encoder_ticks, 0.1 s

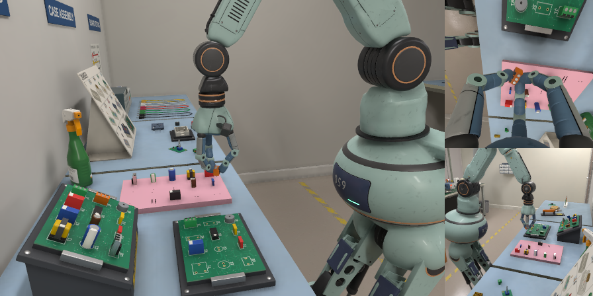R joints 7 23 119 1 30 19, 405 -54 108, 0 -1 -100, 90 -44 0, 7, tips 0 -18 145, 7 5 143, -6 5 145. Torso joints 287. Base. Camera 587 687 400, -25 -92 -31, -96 27 -3
2127,2314,3404,2054,2394,2262,7,0,-18,145,7,5,143,-6,5,145,287,0,0,2048

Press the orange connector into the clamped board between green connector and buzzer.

2093,2312,3391,2044,2408,2096,5,0,2,134,-8,-8,131,12,-14,128,287,0,0,2048
